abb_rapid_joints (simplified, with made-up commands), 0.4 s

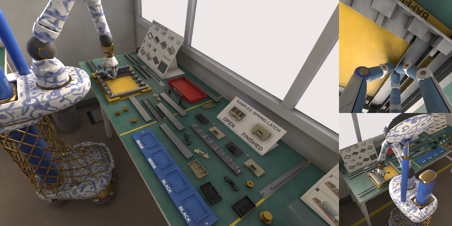R joints -7 34 14 131 -25 17 -48, 385 114 17, 2 1 -100, -1 100 1, 4, tips 0 -13 146, 7 4 145, -8 4 146. Torso joints 592. Base. Camera 89 -990 677, 43 62 -66, 85 -53 6
MoveAbsJ [-6.8,33.7,13.6,130.9,-25.4,16.6,-48.2], v10, fine, tool0;
g_MoveTo 3.9;
Set_thumb [0.0,-12.7,146.0];
Set_index [6.8,4.3,145.4];
Set_middle [-8.0,4.4,145.6];
Set_torso [591.6];
Set_base [0.0,0.0,0.0];

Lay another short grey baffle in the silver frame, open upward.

MoveAbsJ [-5.4,32.1,14.9,131.2,-24.7,17.9,-49.1], v20, fine, tool0;
g_MoveTo 5.8;
Set_thumb [0.0,-12.0,145.0];
Set_index [9.4,4.7,145.2];
Set_middle [-9.2,4.7,145.8];
Set_base [0.0,-0.1,0.0];
